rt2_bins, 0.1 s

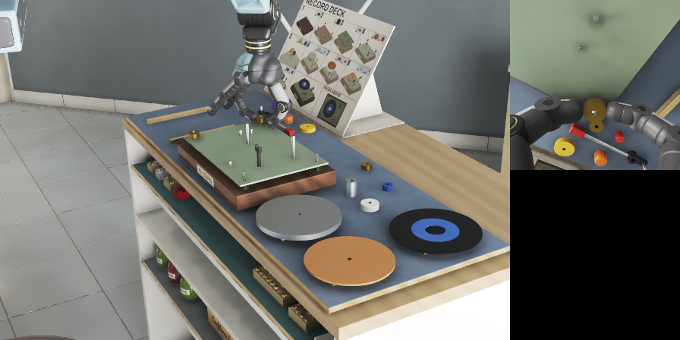R 684 112 75, 0 0 -100, -69 73 0, 23, tips 0 -24 158, 30 124 157, 0 22 160, -30 122 159. Base. Camera 291 -1661 795, 19 89 -42, 97 -22 -4

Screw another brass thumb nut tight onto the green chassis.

0 128 128 128 127 128 97 250 128 134 124 128 126 129 128 118 120 128 125 131 128 128 128
